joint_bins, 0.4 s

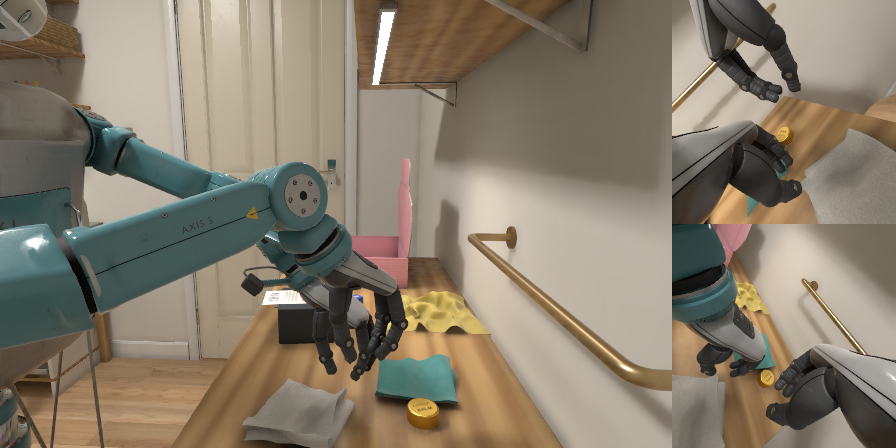R joints 73 20 -59 76 50 -67 16, 639 -79 133, 0 0 -100, 86 51 0, 21, tips 15 29 125, 21 64 126, 4 65 125. L joints 75 12 -81 75 34 -63 57, 611 4 56, 2 0 -100, -97 23 -2, 22, tips 15 -28 125, 21 -65 125, 4 -65 125. Torso joints 260. Base. Camera 637 -543 378, -7 98 -19, 100 7 0

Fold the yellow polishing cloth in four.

128 128 128 128 128 128 128 54 128 128 128 128 128 128 128 128 128 142 147 132 158 144 107 133 59 128 128 128 128 128 128 128 128 128 128 128 128 128
